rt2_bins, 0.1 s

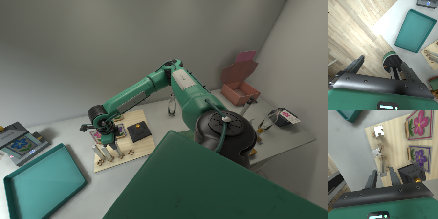R 490 -200 153, 0 0 -100, 75 -66 0, 36. L 590 384 462, 0 0 -100, 0 -100 0, 110. Base. Head -57 44. Camera 100 -68 718, 39 -60 -70, -84 -55 0

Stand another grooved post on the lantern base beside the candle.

0 128 128 124 128 128 128 172 128 128 128 128 128 128 0 128 128 128 128 128
